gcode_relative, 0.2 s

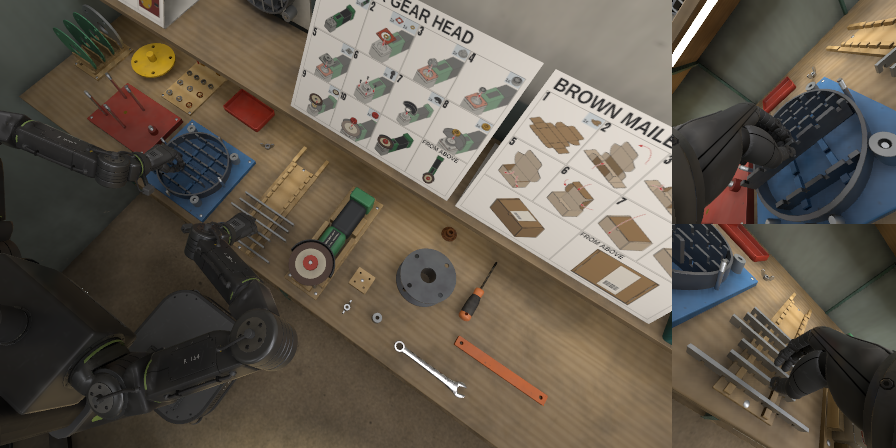R 471 -121 64, 0 0 -100, 100 0 0, 14, tips 12 26 104, 20 52 105, 6 53 105, -8 34 56, -18 33 50. L 509 156 81, 16 1 -99, -99 0 -16, 0, tips 13 -34 104, 19 -45 105, 6 -45 105, -9 -36 47, -18 -35 43. Base. Camera 346 -504 1013, 29 18 -94, 57 -82 2

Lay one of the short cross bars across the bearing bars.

T1 G91 G1 X0.3 Y1.6 Z-13.3 A0.0 B0.1 C-0.5 S14.4
